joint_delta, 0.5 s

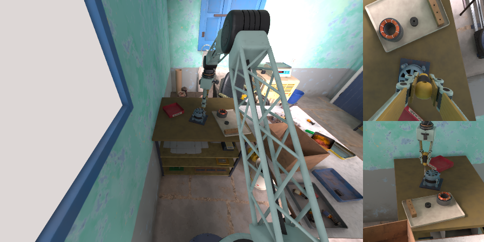R joints -1 53 69 0 58 -66, 999 24 226, 0 0 -100, -93 38 0, 29. Torso joints 199. Base. Camera 64 211 837, 75 1 -66, 1 -100 0

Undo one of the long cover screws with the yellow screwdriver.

R501500499502501966471 B500500500
